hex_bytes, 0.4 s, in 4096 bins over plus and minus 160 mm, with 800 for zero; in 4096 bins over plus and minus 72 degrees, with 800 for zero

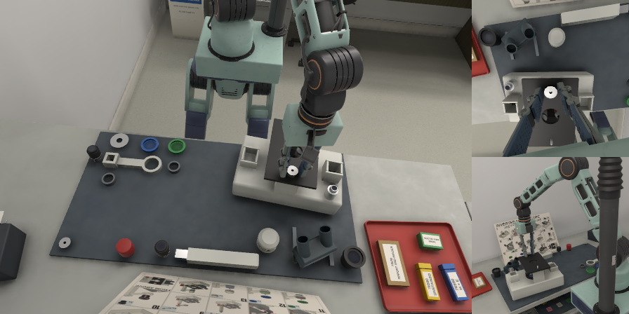R 164 582 368, 0 100 0, -100 0 -5, 33. Base. Camera 767, 4 83 56, 100 -5 0

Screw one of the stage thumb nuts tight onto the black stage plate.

800800800802802277C1F800800800
